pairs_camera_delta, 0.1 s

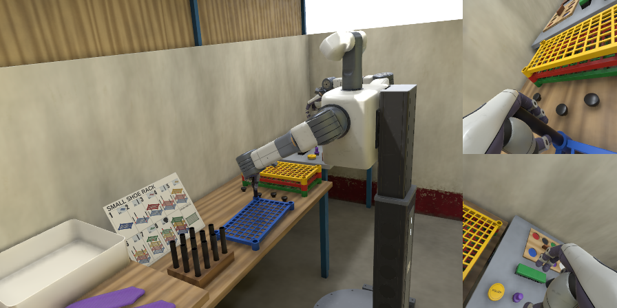R 498 -228 2156, 10 95 30, -67 -16 73, 60, tips 15 9 124, 24 84 125, 6 84 125, -10 40 66, -21 39 60. L 127 172 1909, 7 89 45, 15 44 -89, 15, tips 15 -30 124, 23 -60 125, 6 -59 125, -10 -40 61, -21 -40 56. Base. Camera 848, -10 -95 -30

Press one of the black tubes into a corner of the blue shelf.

R: position x=+0 y=+1 z=+0 grip=+1 thumb thumb_x=+0 thumb_y=+0 thumb_z=+0 index index_x=+0 index_y=+1 index_z=+0 middle middle_x=+0 middle_y=+1 middle_z=+0 ring ring_x=+0 ring_y=+0 ring_z=-1 little little_x=+0 little_y=+0 little_z=+0 | L: position x=+0 y=+2 z=+1 rotation rx=-0.1 ry=+0.0 rz=+0.0 grip=-15 thumb thumb_x=+0 thumb_y=-2 thumb_z=+0 index index_x=+0 index_y=+1 index_z=+0 middle middle_x=+0 middle_y=+1 middle_z=+0 ring ring_x=+0 ring_y=+0 ring_z=+0 little little_x=+0 little_y=+0 little_z=-1 | base forward=+0 left=+0 turn_left=+0.0
